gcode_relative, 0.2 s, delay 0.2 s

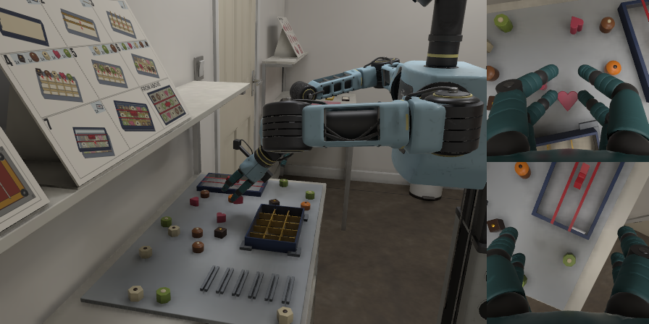R 462 -315 944, 38 18 -91, 42 -91 0, 112, tips 19 -66 131, 19 66 131, -19 66 131, -19 -66 131. L 532 -70 909, 63 -13 -76, -19 -98 1, 22, tips 19 19 131, 19 -19 131, -19 -21 132, -19 21 132. Base. Camera 250 999 1364, 22 -92 -32, -97 -23 1

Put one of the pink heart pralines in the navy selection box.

T2 G91 G1 X-21.2 Y7.2 Z-2.9 A0.1 B-0.3 C2.5 S22.1
T2 M100 (middle) 0.0 0.3 -1.0
